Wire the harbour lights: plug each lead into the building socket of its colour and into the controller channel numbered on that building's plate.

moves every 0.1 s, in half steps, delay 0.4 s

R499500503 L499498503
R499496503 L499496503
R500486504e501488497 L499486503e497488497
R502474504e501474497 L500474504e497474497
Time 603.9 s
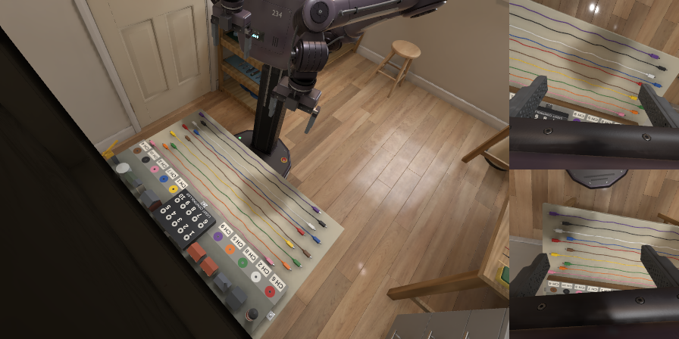C556 R492616443500600500587500451110e445534507 L540628376500600500587500451110e605548413

R502464504e500464496 L500464504e497464497
R500456504e502460499 L502454504e496458500
R499450503e503458501 L501448502e495456502
R499454503e502460499 L499454503e494458501
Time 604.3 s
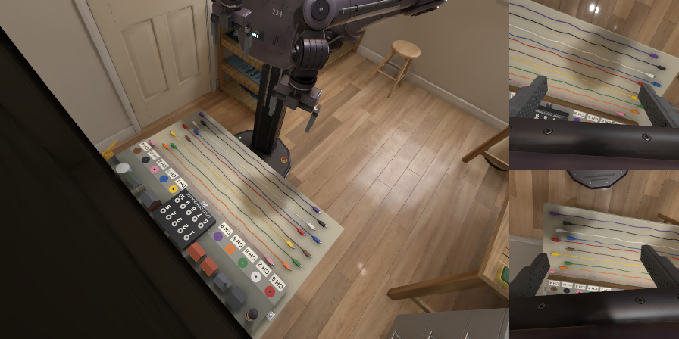C556 R492614443500600500587500451110e445533507 L539626376500600500587500451110e605547413

R499460503e501460497 L499458503e495460498
R499460503e501460497 L499460503e497460497
R499460503e501460497 L499460503e497460497
R500458504e501460497 L500458504e497460497
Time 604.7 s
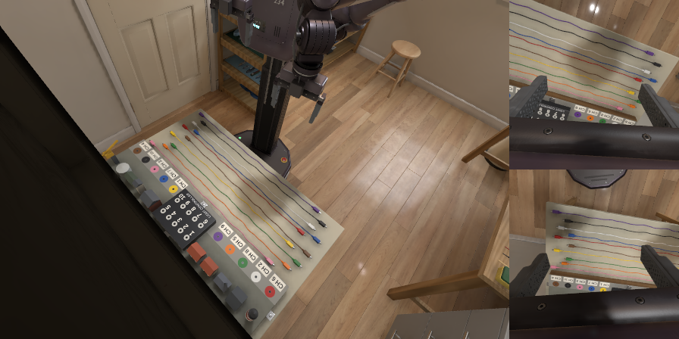C556 R492604443500600500587500451110e446524508 L540616376500600500587500451110e605538413

R500458504e501460497 L500456504e497460497
R500458504e501460497 L500458504e495460498
R499464503e500462496 L499462503e497460497
R499462503e500460496 L501460502e495460498
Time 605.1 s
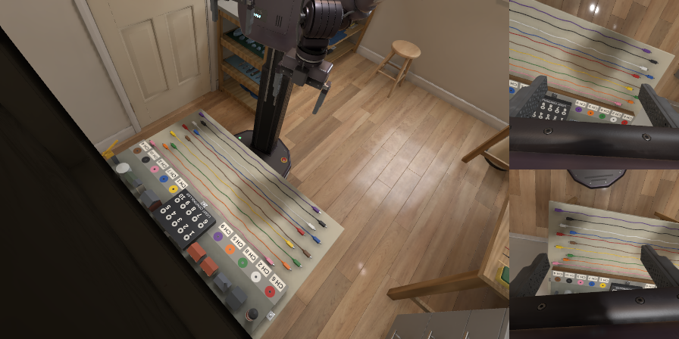C556 R492595443500600500587500451110e446515508 L540607376500600500587500451110e605529413

R499458503e501460497 L501458502e495460498
R502460504e501460497 L500460504e497462497
R502460504e501460497 L500460504e497460497
R500460504e500460496 L500460504e495460498
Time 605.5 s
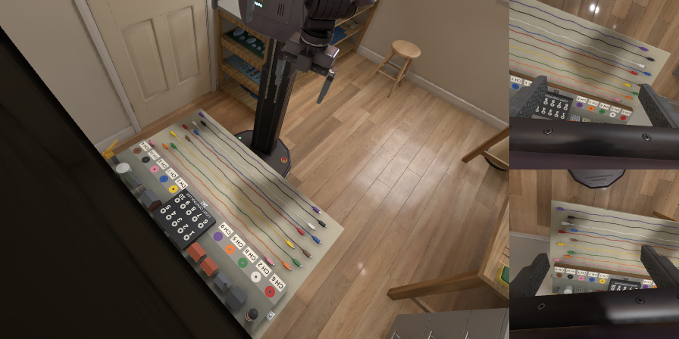C556 R492586443500600500587500451110e446506508 L540598376500600500587500451110e605520413

R499466503e498462495 L500464504e496462495
R499476503e496466491 L499476503e497468493
Re497482493 L499488503
hold
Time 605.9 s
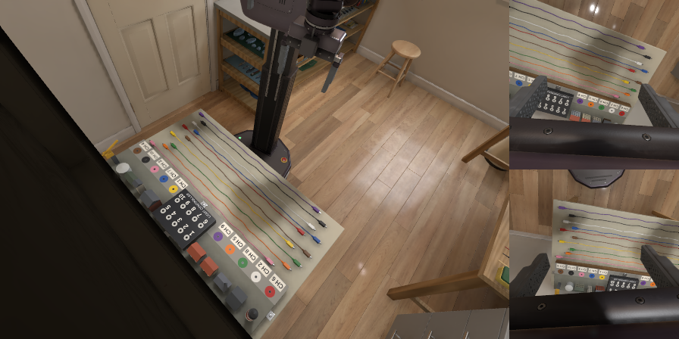C556 R492577443500600500587500451110e446497508 L540589376500600500587500451110e605511413

hold
hold
hold
hold
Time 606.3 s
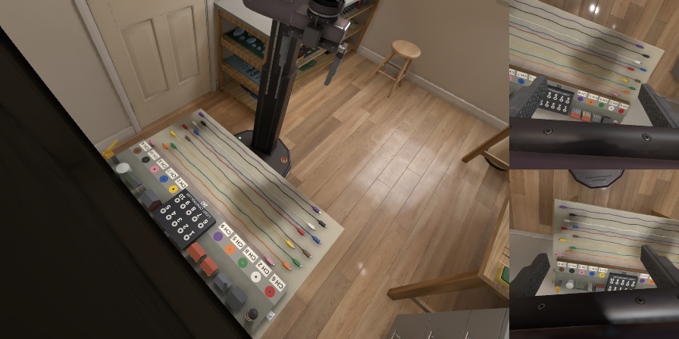C556 R492573443500600500587500451110e445490507 L540585376500600500587500451110e605505412

R500498504 B502503498
B506511494
B511521488
B516530482
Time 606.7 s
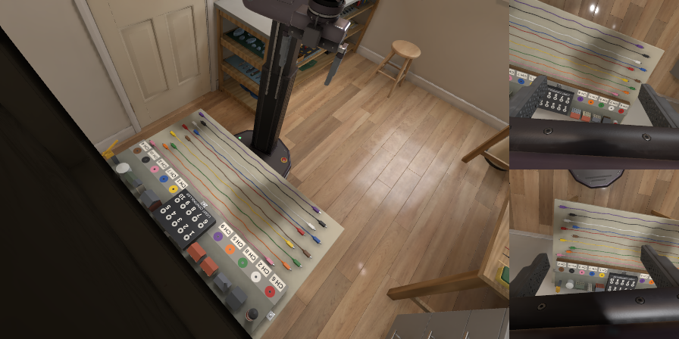C556 R492573443500600500587500451110e445491507 L540585376500600500587500451110e605505413

B521537477
B525544474
B528548471
B530551468
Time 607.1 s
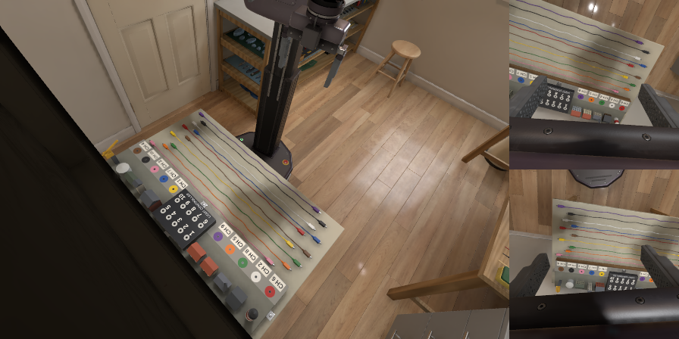C556 R493573440500600500586500449110e448491504 L539585372500600500586500449110e606505407

B530552468
B530552468
B529550469
B526546472
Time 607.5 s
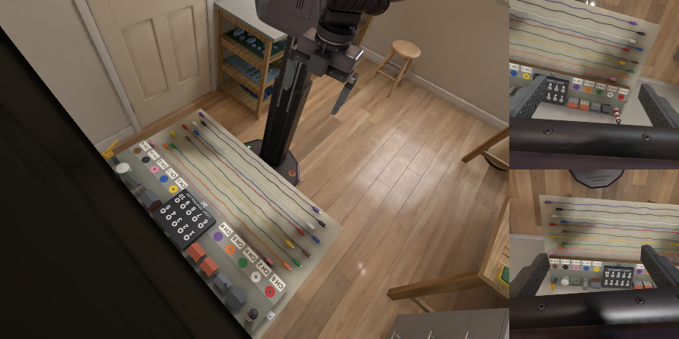C556 R500573422500600500581500442110e459491492 L540585350500600500581500442110e609505383

B522540476
B519533480
B514525484
B509516490
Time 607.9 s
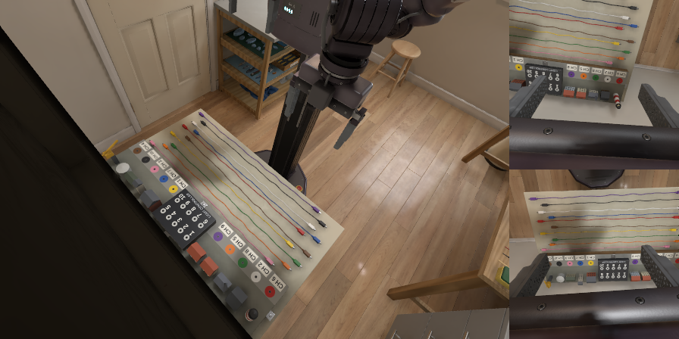C556 R506573403500600500575500434110e472491477 L538585328500600500575500434110e610505353

hold
hold
hold
hold
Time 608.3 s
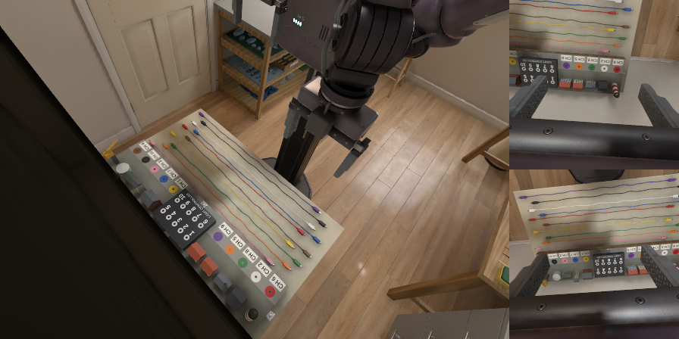C556 R508573391500600501571500430110e479491468 L536585314500600501571500430110e609505334

hold
hold
hold
hold
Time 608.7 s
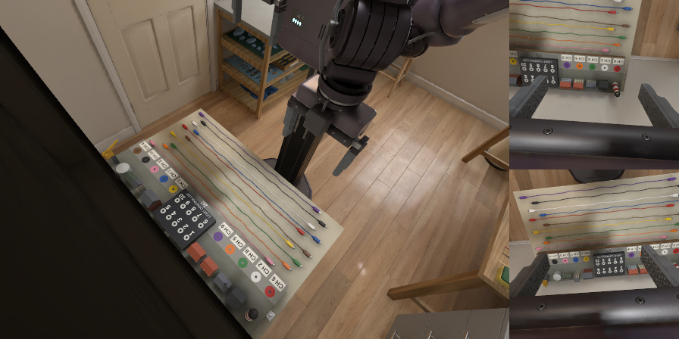C556 R508572393500600500571500430110e480491467 L536585316500600500571500430110e609505332

hold
hold
L501498506
L502502499
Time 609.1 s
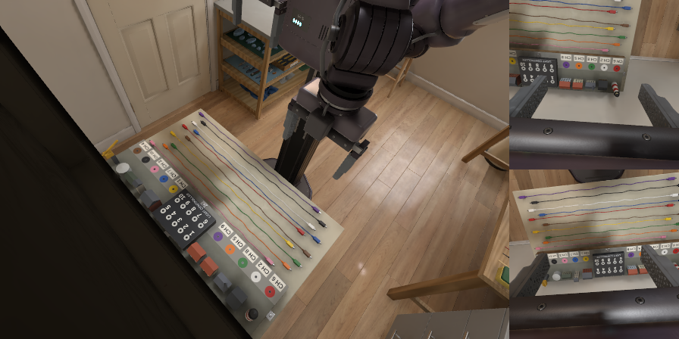C556 R508573391500600501571500430110e480491466 L536585314500600501571500430110e609505332

R500500500 L506508493501502502500
L511516486501506502500
L518522481501508502500
L521528479500508504500
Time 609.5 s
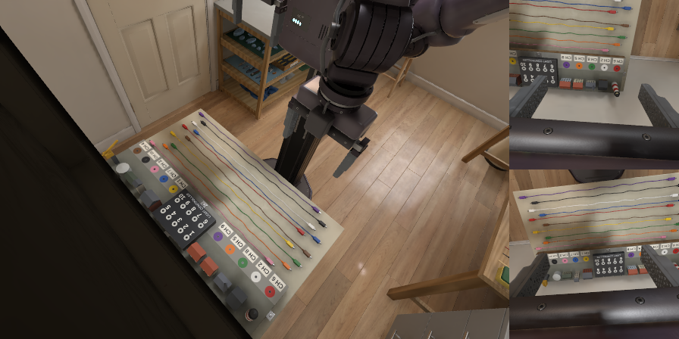C556 R508573392500600500571500430110e480491466 L536585315500600500571500430110e609505332

L525534478500510504500
L532544474500512504500
L536554473501514506500
L539562474501516508500
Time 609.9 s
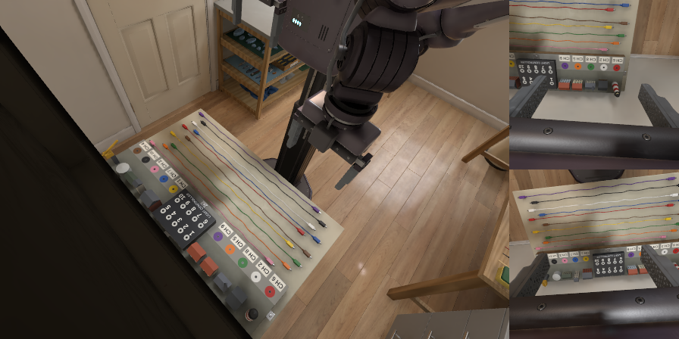C556 R508573391500600500571500430110e480491466 L539590310499600501568502427110e611507331

L545572478501518506500e540552482
L548582485501518506500
L550590493501520508500
L548596500500524509500
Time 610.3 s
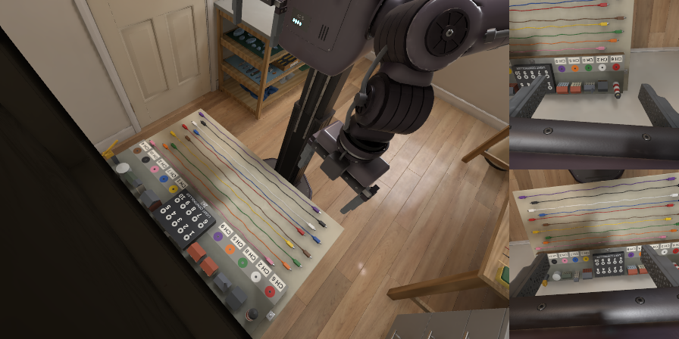C556 R508573392500600500571500430110e480491466 L546601304494600502560505420110e618513328

L545600506496528511500
L536598506489534514500
L522586499480538514500
L509574491473540514500e535564510
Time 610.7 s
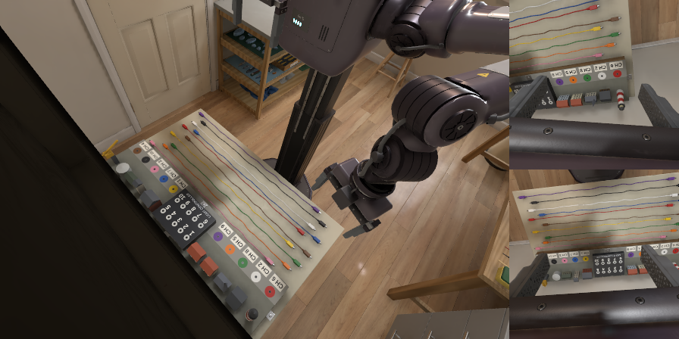C556 R508573391500600500571500430110e480491466 L556620300489599505546510412110e629526325

L502564486470542511500e534562513
L498556486464542508500
L496550486462540504500e526554514
L496546491462540499500e524558520
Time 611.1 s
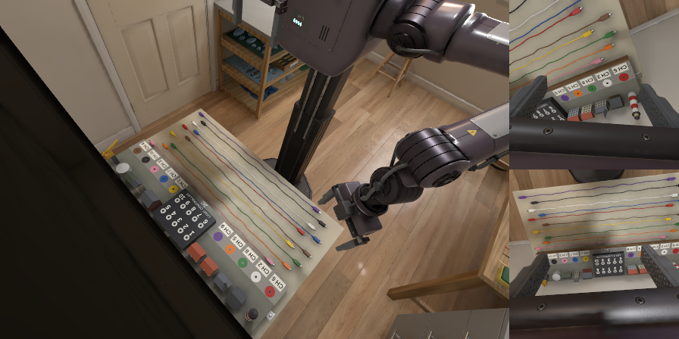C556 R508573391500600500571500430110e480491466 L563641300480598499520503402110e639541326

L496544495461538496500e521564521
L493540499462536493500e514560520
L492534501462532489500
L491526500462530484500
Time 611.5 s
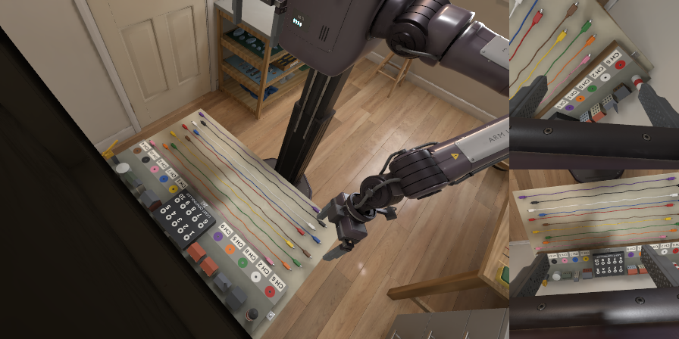C556 R508573391500600500571500430110e480491466 L562654296471594481489477403110e646555329

L492516497462528480500
L493506494464524474500
L495502494467522471500e495556518
L496496495469520470500e495552518
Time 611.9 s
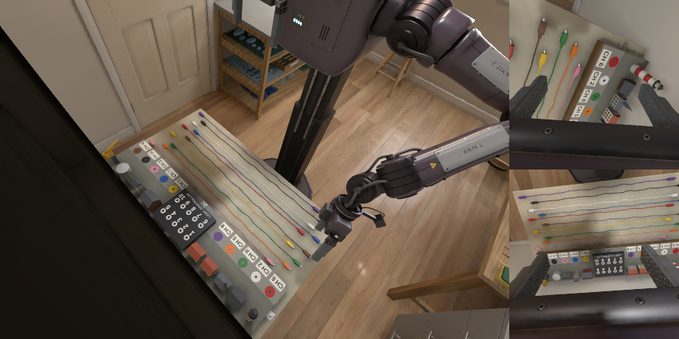C556 R508573391500600500571500430110e480491466 L560663295471588463463453420110e649568333

L500494500474516468500e491546513
L502494505479514468500e489542514
L504494509483512466500e489540514
L507494516489510466500e485538511
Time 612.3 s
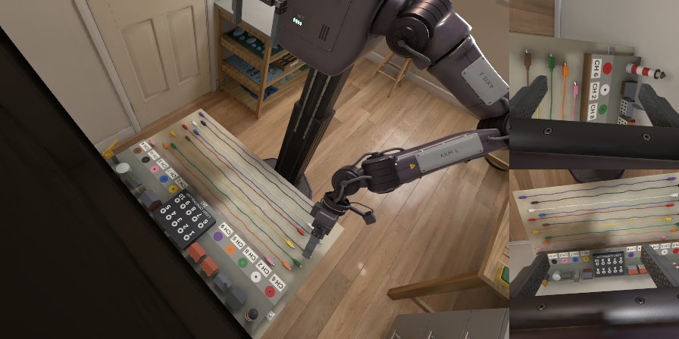C556 R508573391500600500571500430110e480491466 L559665293479581445439445442110e649579337

L506492519493510466500e484536509
L507494521496510467500e484532509
L508496523499508470500e484528507
L508496523501506473500e485526507
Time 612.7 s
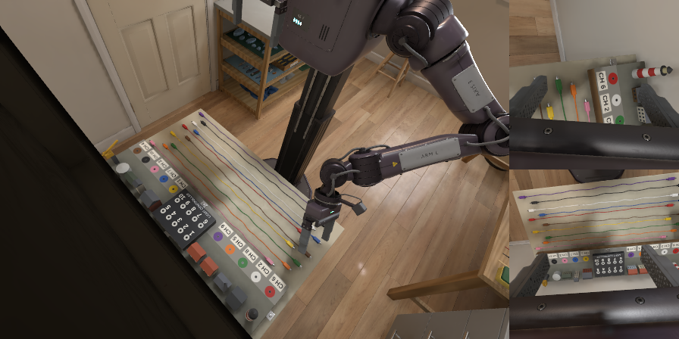C556 R508573391500600500571500430110e480491466 L560664294493576435421456457110e647588340

L508494523502506475500e485524507
L508494523503504477500e487520506
L505494520504504480500e486518504
L504496518506504484500e489516505
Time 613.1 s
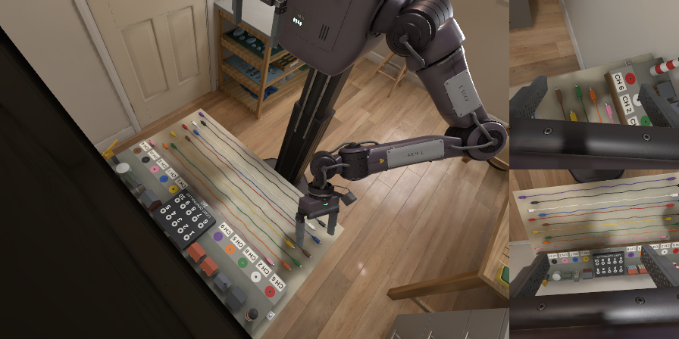C556 R508573391500600500571500430110e480491465 L561663299507575434410476463110e644595342

L505496515505504487500
L504496514502502490500
L500498511502500495500
L501498506501500497500
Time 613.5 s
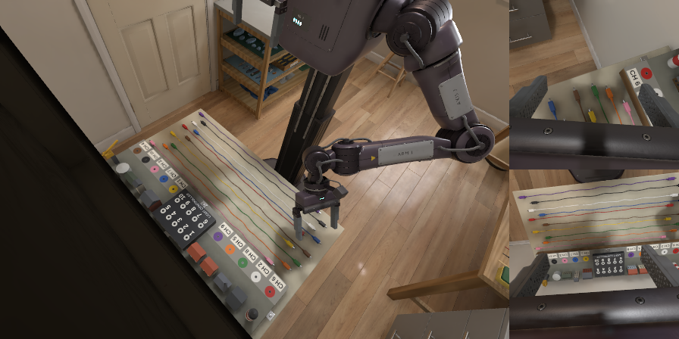C556 R508573391500600500571500430110e480491465 L563663303517575436406493466110e641600343

hold
hold
hold
hold
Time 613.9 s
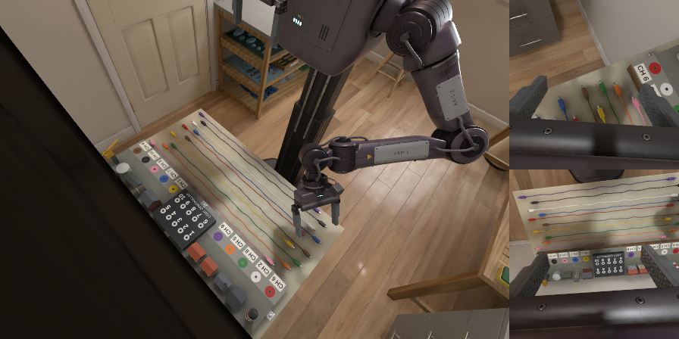C556 R508573391500600500571500430110e480491465 L563662305521575438405500467110e640602344

hold
L500496504
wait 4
R501500502
R504504500499500498500
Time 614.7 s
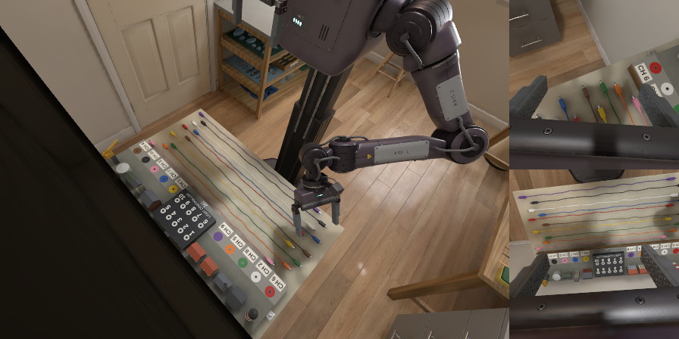C556 R508573391500600500571500430110e480491465 L563662305521575438405500468110e640602344

R505506498498500496500
R506508495496500495500
R507510492495502494500e475516489
R510510489496502491500e470520483
R513512485495502489500e470520483
R515514484492502488500e468524484
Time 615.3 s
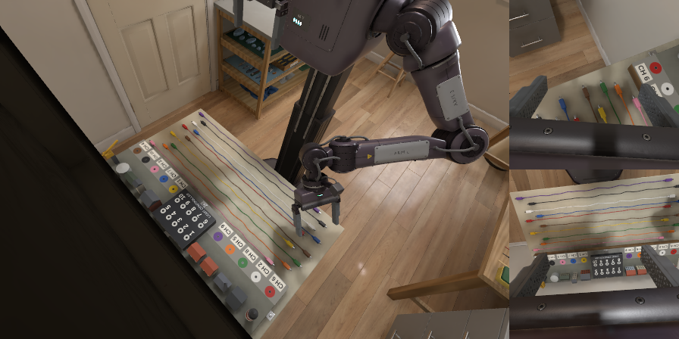C556 R509574390502600499571498430110e479491465 L563662305521575438405500468110e640602344

R519514483492504488500e467528484
R520514480492504486500e466530483
R521516478492506482500e461536482
R522516477491508480500e459542481
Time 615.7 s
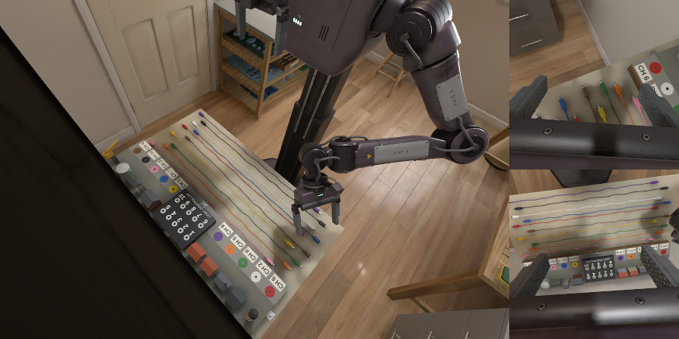C556 R511577387509600496570491429110e473495462 L563662305521575438405500468110e640602344

R523514474491510480500e457546482
R524512471490512478500e458550484
R524512470489516476500e457554488
R522510470488518474500e458560490
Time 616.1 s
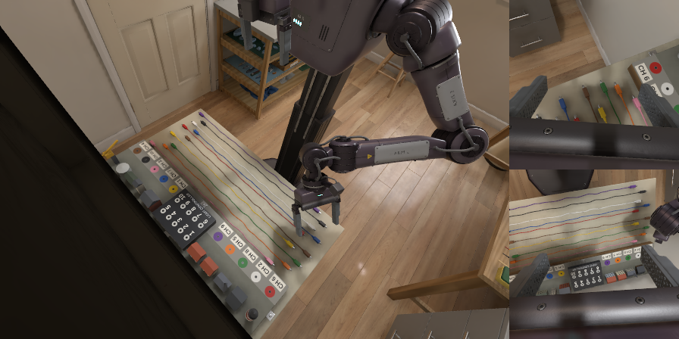C556 R516580381521597489565478427110e466502458 L563662305521575438405500468110e640602344

R519508469489520472500e460566494
R516508467491522471500e462572493
R512506464491526471500e465574496
R506504464492530468500e470576502
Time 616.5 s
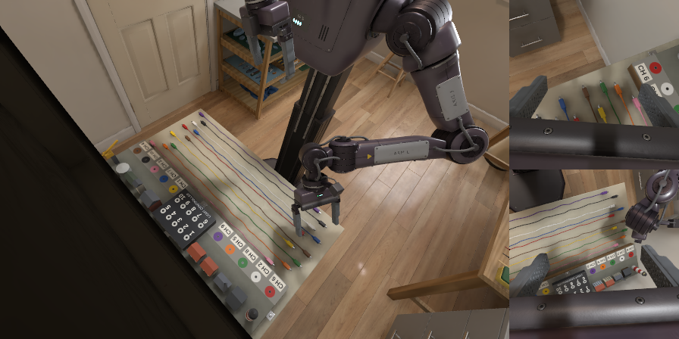C556 R521583374535591479551462423110e457513454 L563662305521575438405500468110e640602344

R500506465494532468500e473580508
R492508464494534468500e478582510
R484510465497536469500e481582515
R478514466499540468500e487580519
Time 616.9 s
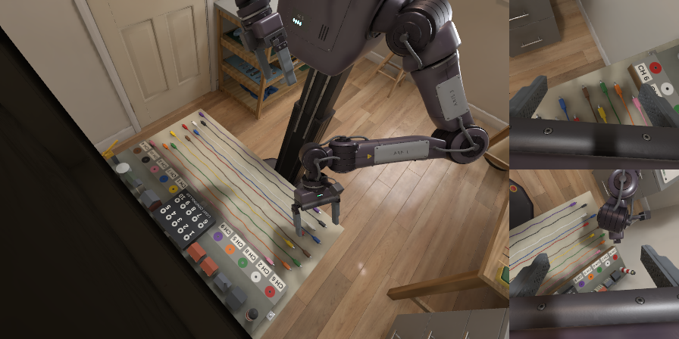C556 R524585365549580465526448418110e448528453 L563662305521575438405500468110e640602344

R468520468500542467500e492584526
R461524472503544468500e496580526
R452530476506546469500e500574535
R445536481506548469500e507574539
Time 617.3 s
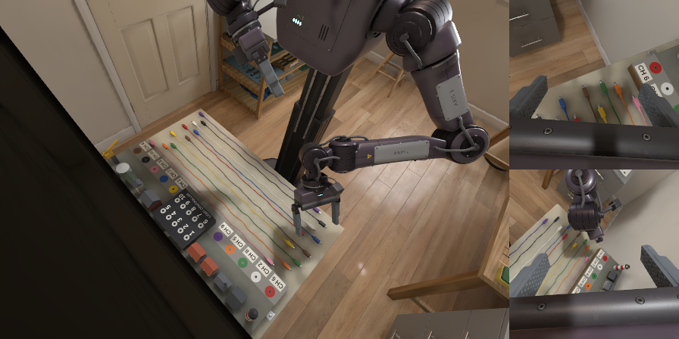C556 R522587357556565449490444418110e443545455 L563662305521575438405500468110e640601344

R437544487508550470500e510568542
R431552494511550471500e513560543
R425558499512554473500e516558545
R416566503513558475500e520554544
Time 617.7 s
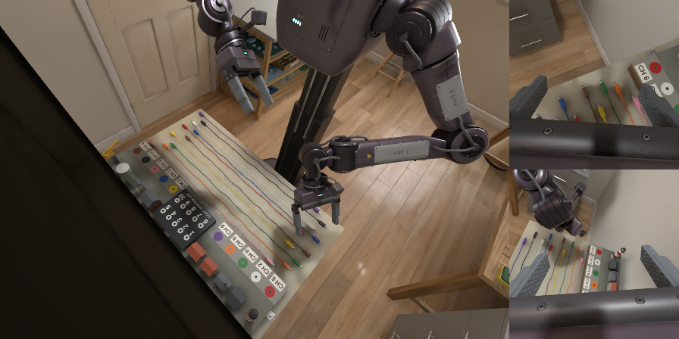C556 R512593350550554432449454427110e442563462 L563662305521575438405500468110e640601344

R406574510511560475500e522546549
R395580519512564477500e524542548
R385586532514570478500e525536546
R380590545515572480500e526532543
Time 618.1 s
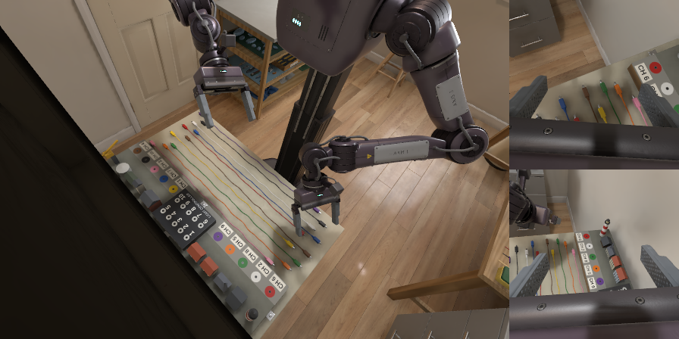C556 R496606348531551420416475452110e445577472 L563662305521575438405500468110e640602344

R380594561514574483500e527528540
R386594578513576485500e528524538
R395588589514574487500e527522536
R408578598513574490500e525520531
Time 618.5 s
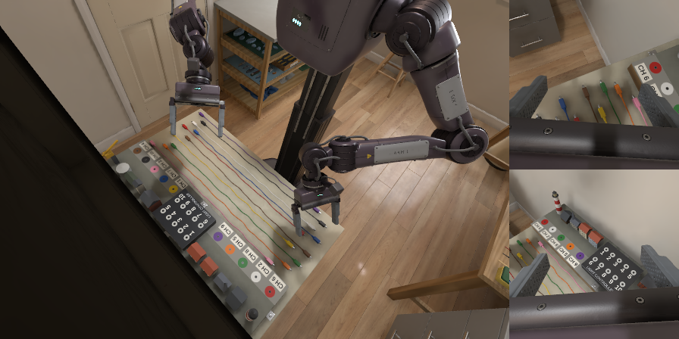C556 R471625353498557418400495499110e450586483 L563662305521575438405500468110e640602344

R425566602510574493500e525520526
R443554602506572495500e526522523
R459542600505568496500e526522519
R474530593503562497500e524522515
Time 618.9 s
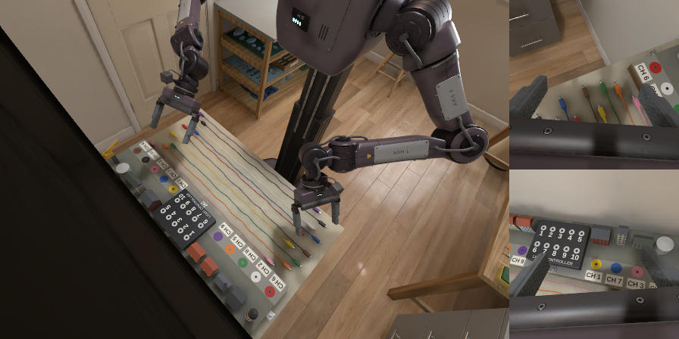C556 R446645371463568437415503553110e456591492 L563662305521575438405500468110e640602344

R487520583501558497500e523522512
R497514576502554499500e523522507
R503510571502550499500
R510508566501544497500
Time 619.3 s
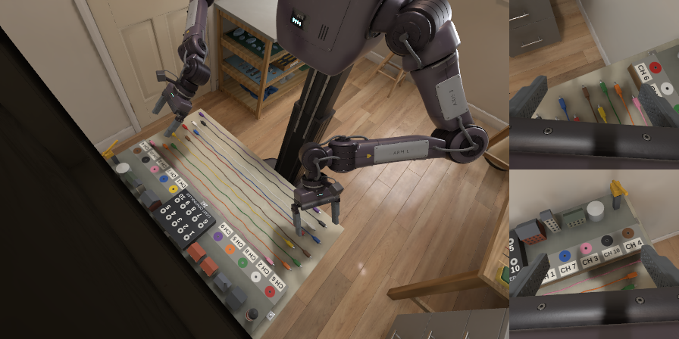C556 R434657394440573467455503589110e462595499 L563662305521575438405500468110e640602344

R513506558501538497500
R515504553502534499500
R514502546502530499500
R514502540502526499500 L501498502
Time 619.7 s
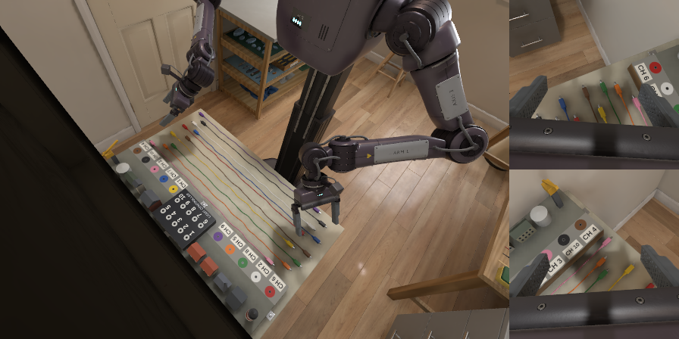C556 R434661411433574494493502600110e467599502 L563662305521575438405500468110e640602344

R513504534502522499500
R511500524502516499500
R508500518502510499500
R505500511502506499500
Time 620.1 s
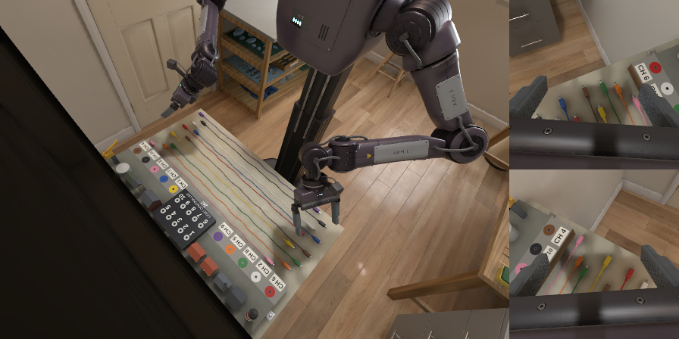C556 R437662422435575511519501598110e471601504 L563662305521575438405500468110e640602344

hold
hold
R499498498499500503500 L498500501
R497498497499502503460 L494498501500498500460
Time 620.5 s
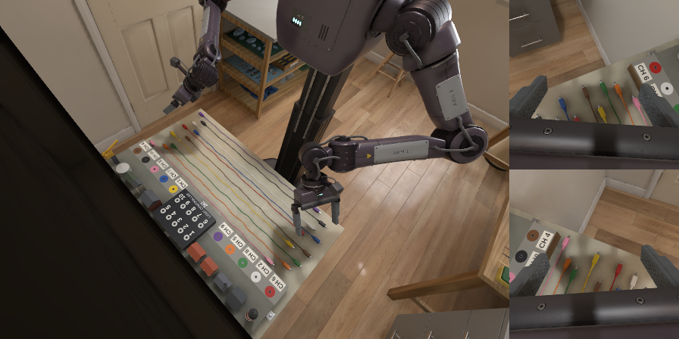C556 R438662426437575519529500596110e473602505 L563662305521575438405500468110e640602344

R487498491499504503460 L481498497497496499460
R479500483500508504460 L469500494496492500460
R471500476500510504500 L458500490494490501500
R465498472500510504460 L449500490494488501460
